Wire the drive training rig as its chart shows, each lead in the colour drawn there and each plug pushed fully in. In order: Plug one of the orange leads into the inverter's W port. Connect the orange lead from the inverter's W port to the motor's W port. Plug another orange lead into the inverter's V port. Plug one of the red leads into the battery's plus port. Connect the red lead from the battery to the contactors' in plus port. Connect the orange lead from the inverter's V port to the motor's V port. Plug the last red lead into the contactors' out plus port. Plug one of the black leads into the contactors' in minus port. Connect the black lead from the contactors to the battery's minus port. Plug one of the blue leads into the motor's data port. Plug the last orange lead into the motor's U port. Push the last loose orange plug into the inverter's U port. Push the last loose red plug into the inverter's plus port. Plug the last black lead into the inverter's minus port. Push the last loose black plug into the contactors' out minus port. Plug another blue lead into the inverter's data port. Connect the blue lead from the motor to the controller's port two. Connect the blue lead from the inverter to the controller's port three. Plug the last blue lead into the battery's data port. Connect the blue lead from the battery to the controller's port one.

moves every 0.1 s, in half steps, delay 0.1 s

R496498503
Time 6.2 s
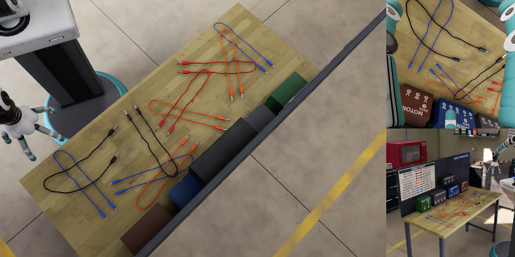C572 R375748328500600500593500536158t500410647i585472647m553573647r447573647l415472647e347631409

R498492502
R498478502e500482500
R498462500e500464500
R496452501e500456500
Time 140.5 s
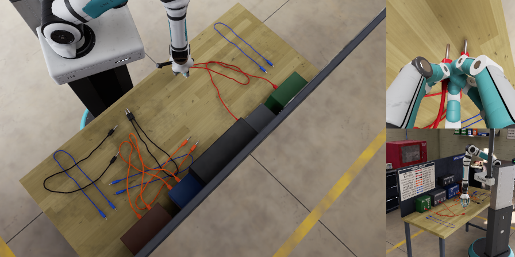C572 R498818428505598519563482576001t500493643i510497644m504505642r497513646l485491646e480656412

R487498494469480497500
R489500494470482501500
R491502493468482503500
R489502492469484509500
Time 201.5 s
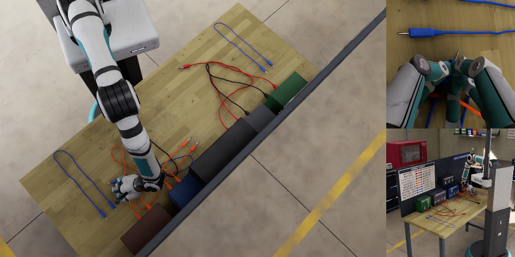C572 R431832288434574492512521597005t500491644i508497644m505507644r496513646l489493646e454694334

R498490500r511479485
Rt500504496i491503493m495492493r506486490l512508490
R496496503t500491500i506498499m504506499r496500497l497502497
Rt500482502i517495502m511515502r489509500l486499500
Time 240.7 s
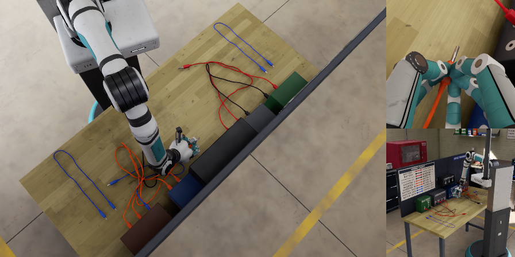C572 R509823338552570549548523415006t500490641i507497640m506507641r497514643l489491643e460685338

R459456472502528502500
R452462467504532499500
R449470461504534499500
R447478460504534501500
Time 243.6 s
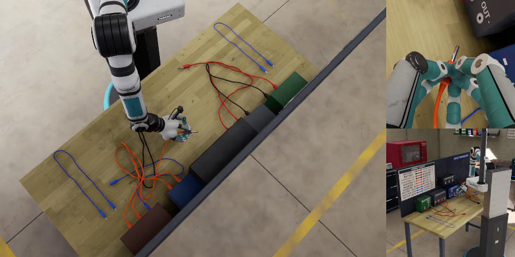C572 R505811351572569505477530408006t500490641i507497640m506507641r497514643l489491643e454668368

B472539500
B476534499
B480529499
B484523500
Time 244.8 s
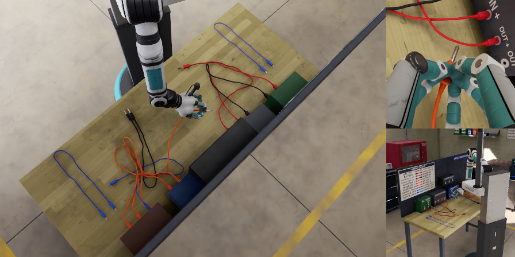C572 R520811374572569505477531408006t500490641i507497640m506507641r497514643l489491643e471668394

hold
hold
R492488501500506500500
R484478499498512500500
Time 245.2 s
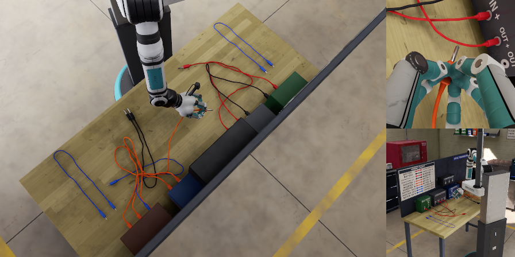C572 R520811374572569504476531408006t500490641i507497640m506507641r497514643l489491643e471668394

R473476484498518498500
R465482469498522498500
R460490452498528498500
R455498436496530499500
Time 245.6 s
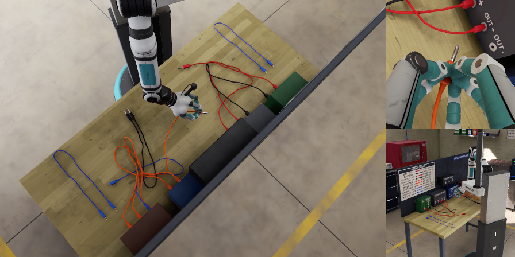C572 R514807368572569492463529412006t500490641i507497640m506507641r497514643l489491643e467664395

R456504428496530501500
R458510426496530501500
R460514425496532501500
R460518425496530501500
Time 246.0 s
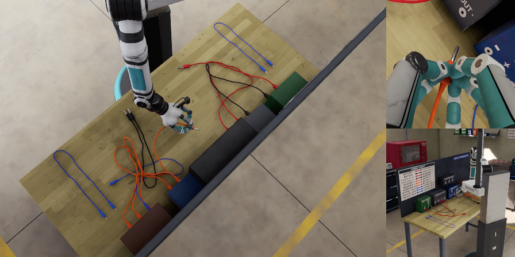C572 R504808352568568474443527422006t500490641i507497640m506507641r497514643l489491643e461666394

R463522423496530501500
R465526422496530501500
R470530424496530501500
R474534427496530503500
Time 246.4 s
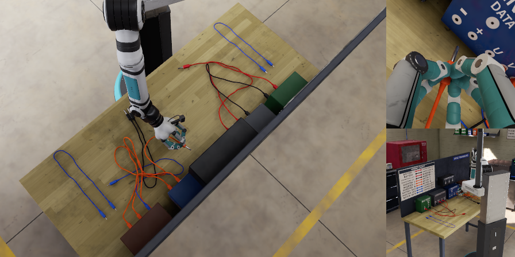C572 R496814333561567458427526436006t500490641i507497640m506507641r497514643l489491643e458673391

R482534436496526503500
R488534447496524501500
R496532462496520501500
R504526477498514502500
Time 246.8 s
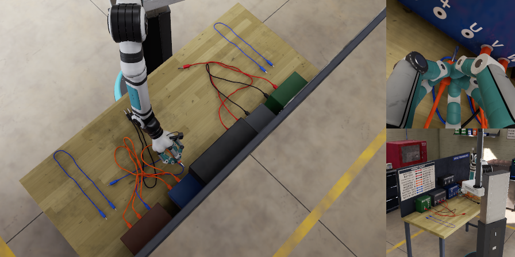C572 R492822319551567446416524451006t500490641i507497640m506507641r497514643l489491643e459683388

R505512491
hold
R498498502498500500500
hold
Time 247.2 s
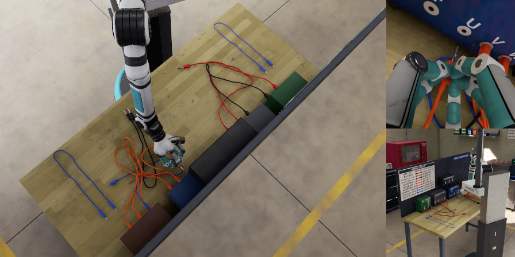C572 R493825317548567443414523455006t500490641i507497640m506507641r497514643l489491643e461687388

hold
hold
R505498495498500498500t500514490i480507484m487482483r511475479l525516478
R513498490497498496500t500517487i477508480m485479479r513473475l528517474
R514498488497498496500i477508479m484479478r514472474l529517473
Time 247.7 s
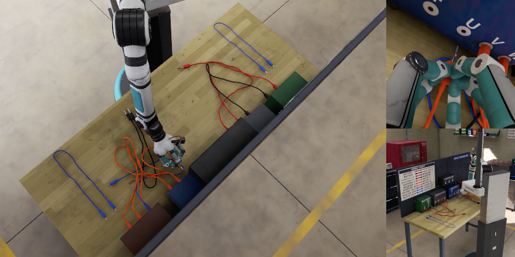C572 R493825317548566443414523454006t500490641i507497640m506507641r497513643l489491643e461687387

R512498488497498496500t500517487
R510496488
R509498491
R507498493498500500500
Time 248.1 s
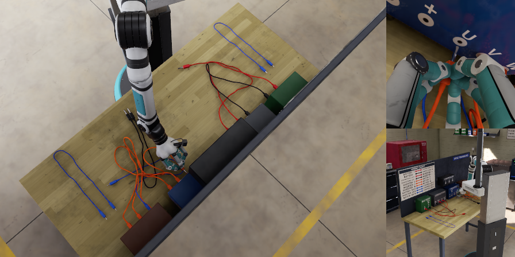C572 R496825313550564442415524453005t500491641i507498639m505508640r497513642l489490643e462689387

R505498495
R506498497
R507498495
R509498491
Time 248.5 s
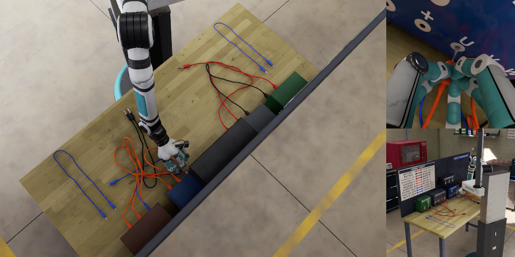C572 R498825312550564442415524453005t500491641i507498639m505508640r497513642l489490643e463690387

R510498488
R512498488
R514498486
R516498485
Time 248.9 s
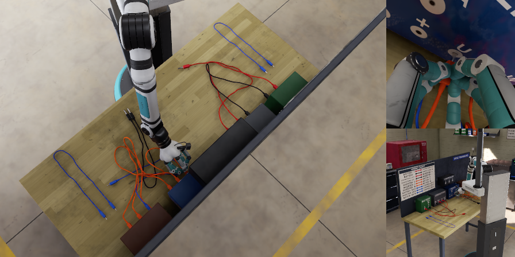C572 R500825310550564442415524453005t500491641i507498639m505508640r497513642l489490643e465691387

R516496483
R519498481l529518473
R519498481
R514498486
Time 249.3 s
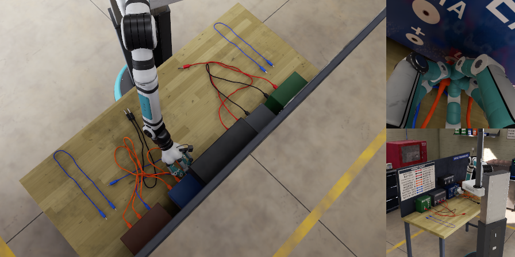C572 R502825307550564442415524453005t500491641i507498639m505508640r497513642l489490643e466692387

R512498488
hold
hold
R507498493t500509494i488504491m492488490r508484489l516510488
R504498497t500499500i499500500m500499500r500499500l501500500
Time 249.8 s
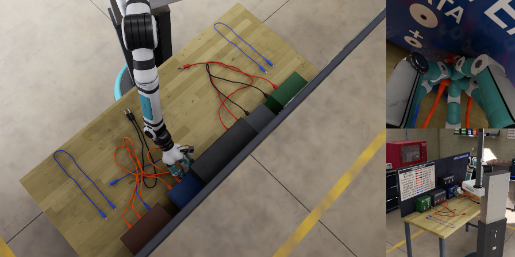C572 R502825307550565442415524453005t500491641i507498639m505508640r497513642l489490643e467693387

R502498500i501500500m500501500r500501500l499500500
R498498502m500501500
R493496509t500496501i504499501m502503501r497501500l497501500
R488492514i505498501m503503501l496500500
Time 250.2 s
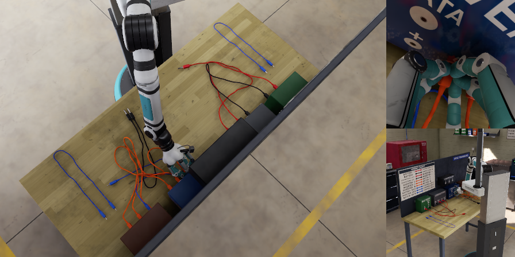C572 R503825307550564442415524453011t500489642i509497640m506510641r496517644l487489644e466692387

R484486517t500490502i511496503m506508502r493504501l491500501
R481482519t500486503i515495504m509512503r489508502l488500502
R475472524t500487503i513496504m508511503r489508502l489500502
R474462528t500492502i509497503m506507503r493505502
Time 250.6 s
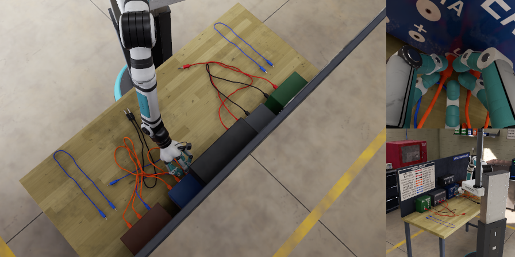C572 R499822310550564442415524453028t500478644i520494643m512517644r489520645l478490645e464689387

R474458528t500496501i505498502m503504502l496500501
R477462524
R488476514
R497490505
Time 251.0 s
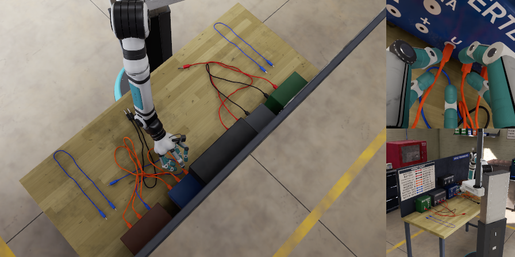C572 R494814316550564442415524453045t500470646i528491646m518524646r482525647l471490647e461679389

R498498502i501500500
hold
hold
R495494509500506500500
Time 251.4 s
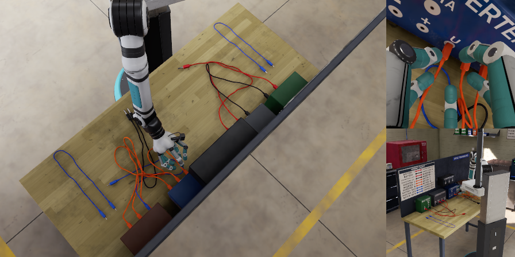C572 R494813316550564442415524453045t500470646i529491646m518525647r482525647l471490647e460678389

R493492519500512500500
R493492532500518500500
R495492543502524500500
R499490555502530500500
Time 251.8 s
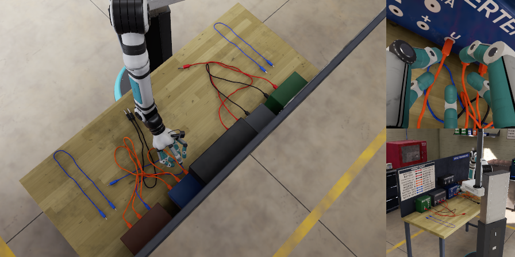C572 R492812320545564438411524460045t500470646i529491646m518525647r482525647l471490647e462675390

R500492567500532502500
R502494575500534502500
R504494578502536502500
R506494578502536500500
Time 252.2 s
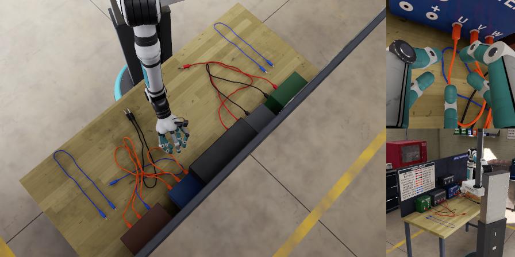C572 R492811334529565430404524483045t500470646i529491646m518525647r482525647l471490647e471669393

R509496580500534500500
R509498582500534502500
R509498582502536502500
R511498581502536500500
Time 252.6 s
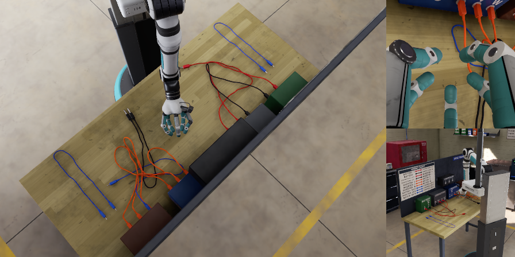C572 R493810351510566426403523508045t500470646i529491646m518525647r482525647l471490647e487667399

R511498581502536500500
R509500582500536500500
R511500581500534500500
R511502581502534500500
